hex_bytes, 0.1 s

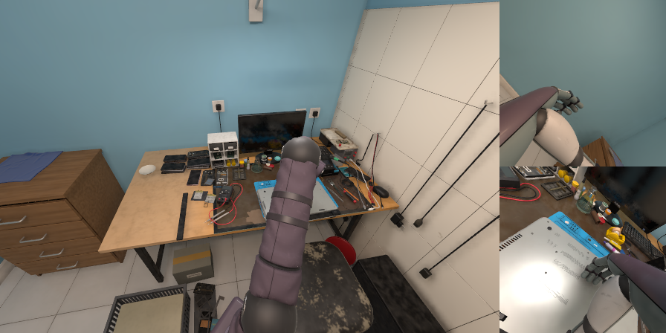R 252 743 681, 5 97 -24, -19 25 95, 100, tips 15 -16 139, 21 100 141, 4 100 141, -12 100 136, -27 102 121. L -685 509 -2, -60 -4 80, 80 -5 60, 114, tips 15 24 137, 21 -109 141, 4 -109 140, -13 -110 136, -28 -111 118. Camera 804, 0 62 79, 100 0 0

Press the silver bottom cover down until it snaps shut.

80380681C8008008001EB800800800800800800800800800800800800800800800800800800800800800000800800800800800800800800800800800800800800800
